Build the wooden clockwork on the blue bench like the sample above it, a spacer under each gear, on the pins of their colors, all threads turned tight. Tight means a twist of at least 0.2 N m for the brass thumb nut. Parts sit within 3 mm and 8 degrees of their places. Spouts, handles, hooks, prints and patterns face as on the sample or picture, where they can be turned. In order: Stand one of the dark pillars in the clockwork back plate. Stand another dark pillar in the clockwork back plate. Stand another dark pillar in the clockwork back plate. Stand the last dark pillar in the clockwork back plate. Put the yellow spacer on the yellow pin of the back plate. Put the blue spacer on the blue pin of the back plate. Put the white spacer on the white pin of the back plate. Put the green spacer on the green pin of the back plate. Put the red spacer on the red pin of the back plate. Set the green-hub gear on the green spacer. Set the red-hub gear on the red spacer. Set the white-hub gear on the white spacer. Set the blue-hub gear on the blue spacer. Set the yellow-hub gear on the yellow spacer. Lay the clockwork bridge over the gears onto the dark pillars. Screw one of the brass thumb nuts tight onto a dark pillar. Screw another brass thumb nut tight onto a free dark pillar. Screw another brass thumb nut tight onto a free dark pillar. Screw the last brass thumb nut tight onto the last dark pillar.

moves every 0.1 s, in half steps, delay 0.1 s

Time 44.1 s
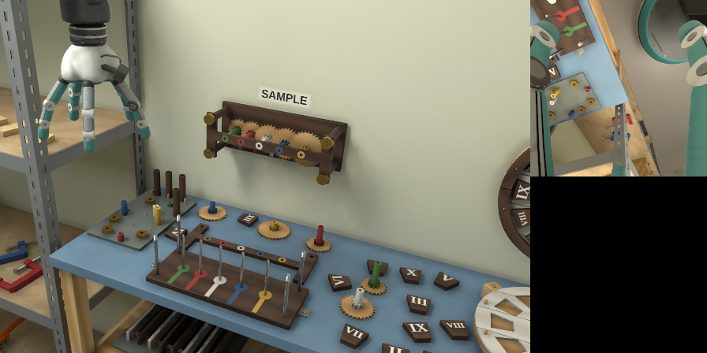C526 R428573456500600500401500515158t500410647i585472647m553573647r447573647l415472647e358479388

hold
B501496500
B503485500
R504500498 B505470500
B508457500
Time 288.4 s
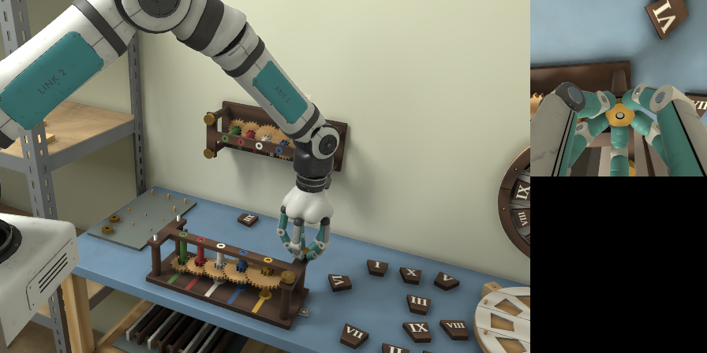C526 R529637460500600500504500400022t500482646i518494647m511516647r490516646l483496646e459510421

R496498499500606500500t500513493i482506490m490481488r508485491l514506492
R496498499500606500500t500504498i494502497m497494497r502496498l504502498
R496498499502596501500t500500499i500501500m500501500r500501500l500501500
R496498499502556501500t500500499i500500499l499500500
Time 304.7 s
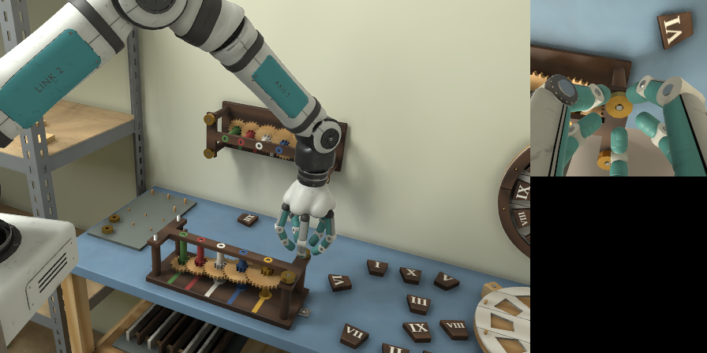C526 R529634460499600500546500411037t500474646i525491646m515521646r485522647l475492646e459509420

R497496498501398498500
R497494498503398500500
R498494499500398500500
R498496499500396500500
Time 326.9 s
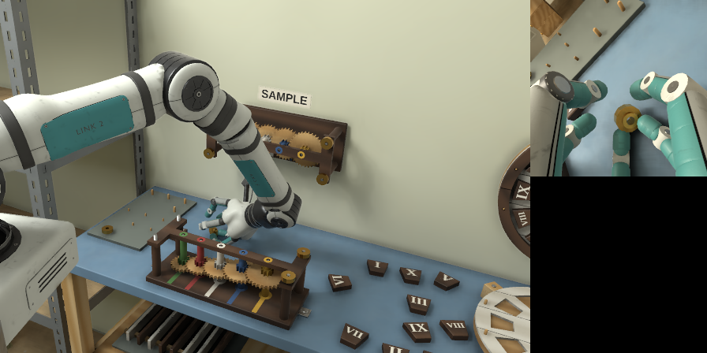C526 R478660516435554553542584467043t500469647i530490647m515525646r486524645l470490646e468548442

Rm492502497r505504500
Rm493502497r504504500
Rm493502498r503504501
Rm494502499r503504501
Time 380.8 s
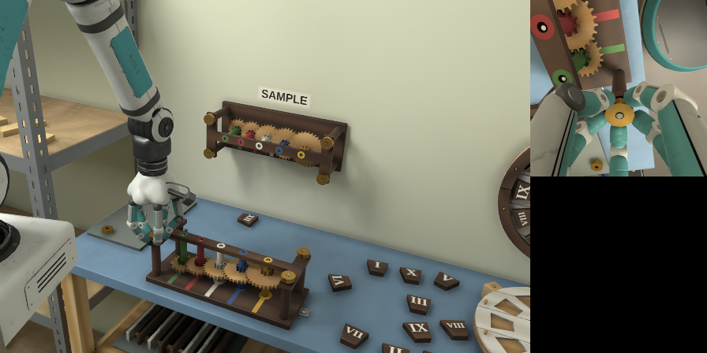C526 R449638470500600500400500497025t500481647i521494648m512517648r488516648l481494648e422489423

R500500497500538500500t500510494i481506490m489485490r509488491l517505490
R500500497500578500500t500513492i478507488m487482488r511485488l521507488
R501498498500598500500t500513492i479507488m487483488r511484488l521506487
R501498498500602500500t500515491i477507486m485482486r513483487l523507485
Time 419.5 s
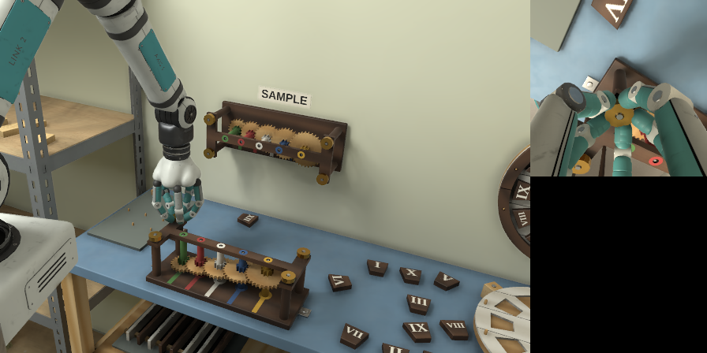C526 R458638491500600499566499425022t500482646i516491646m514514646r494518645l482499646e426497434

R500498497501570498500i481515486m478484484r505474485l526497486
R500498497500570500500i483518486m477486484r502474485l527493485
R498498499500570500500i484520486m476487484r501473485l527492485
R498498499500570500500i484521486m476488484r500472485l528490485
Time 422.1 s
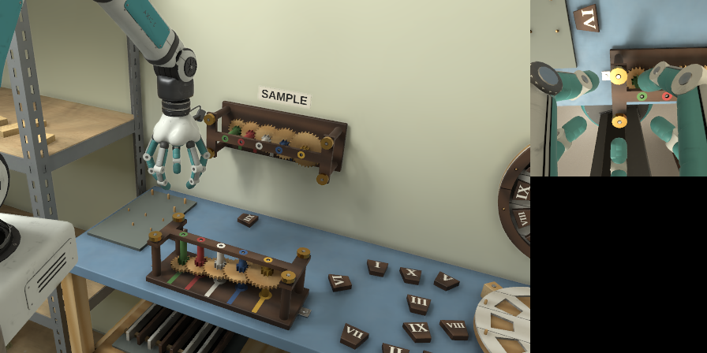C526 R458613491500600499519499402069t500457646i540487646m525534646r475535647l460487647e419488421

hold
hold
hold
hold
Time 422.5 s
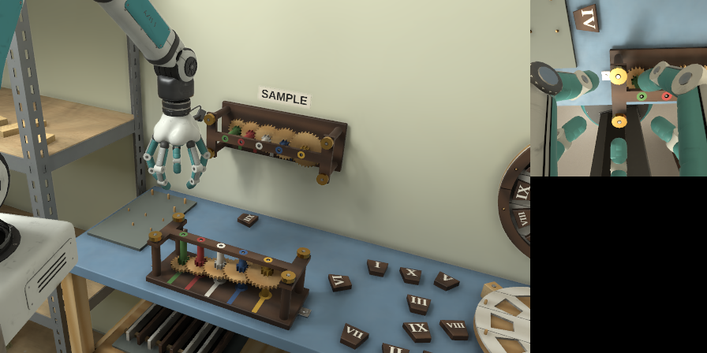C526 R458613491500600499519499402070t500457646i540487646m525535646r475535647l459487647e419488421

hold
hold
hold
hold
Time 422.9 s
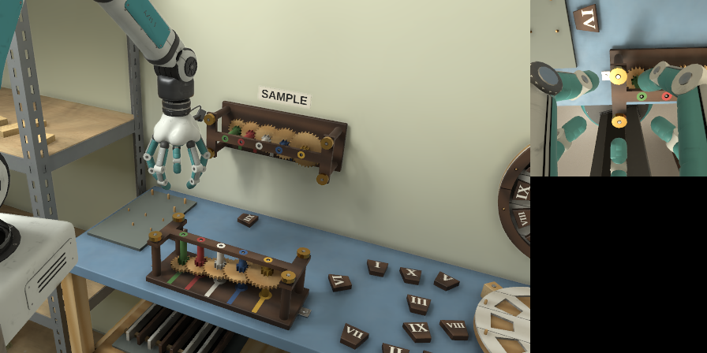C526 R458613491500600499519499402070t500457646i540487646m525535646r475535647l459487647e419488421

done
